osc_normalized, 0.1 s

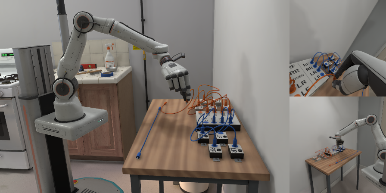R 681 181 1006, 31 -7 -95, 65 -71 26, 0, tips 21 53 177, 23 80 179, 9 64 89, -15 61 80, -31 59 73. Base. Camera 1088 -894 1347, -49 83 -28, 87 50 -6

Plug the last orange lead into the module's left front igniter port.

[0.026, 0.094, -0.016, 0.087, -0.052, -0.056, 1.00, 0.000, 0.000, 0.000, 0.000, 0.000, 0.000, 0.000, 0.000, 0.000, 0.000, 0.000, 0.000, 0.000, 0.000, 0.000, 0.000, 0.000, 0.000]
